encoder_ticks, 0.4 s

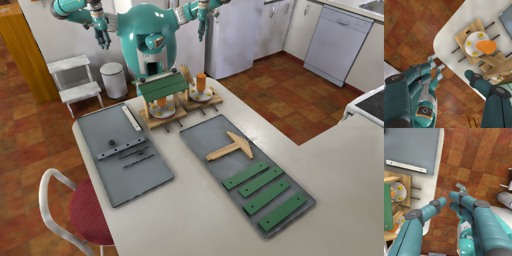R joints 125 77 -78 95 120 -108 -162, 418 -256 317, -1 -1 -100, -84 -54 1, 3, tips 0 -11 145, 12 10 147, -12 10 146. L joints 127 78 -82 95 -60 106 17, 423 261 315, 0 0 -100, 85 -52 0, 64, tips 0 41 145, 12 -40 146, -12 -40 146. Torso joints 472. Base. Camera 1685 -128 874, -70 18 -69, 25 97 0
3465,2920,1155,3134,3408,814,201,3,0,-11,145,12,10,147,-12,10,146,3488,2930,1111,3127,1367,3258,2236,64,0,41,145,12,-40,146,-12,-40,146,472,0,0,2048

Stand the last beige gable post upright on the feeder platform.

3465,2919,1155,3133,3408,813,202,4,0,-11,145,12,10,147,-12,10,146,3487,2932,1111,3127,1367,3258,2236,64,0,41,145,12,-40,146,-12,-40,146,472,-20,63,1956
